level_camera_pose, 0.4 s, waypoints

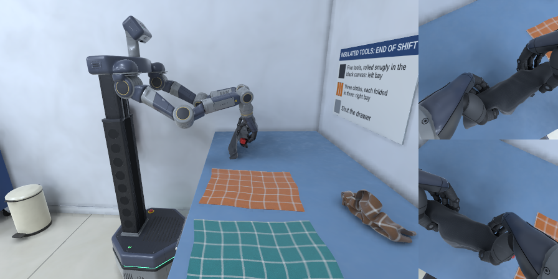R 170 342 1134, -45 82 36, 87 50 -5, 42, tips 13 15 125, 21 74 126, 4 70 124, -13 71 122, -27 71 109. L 184 342 1256, -52 82 -25, -85 -50 14, 40, tips 18 -18 124, 20 -76 126, 4 -71 125, -13 -65 121, -27 -67 109. Base. Camera 1282, -1 30 95, 100 4 0
R542585534455582536587550495042t500500500i500500500m500500500r500500500l500500500 L546585564448582475415450514040t500500500i500500500m500500500r500500500l500500500 B500500500

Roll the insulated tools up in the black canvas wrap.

R543581534455582536586550495028t503521497i500487498m500498500r500498499l500498500 L547581564448582475415450515025t499483497i501514498m501505499r500502499
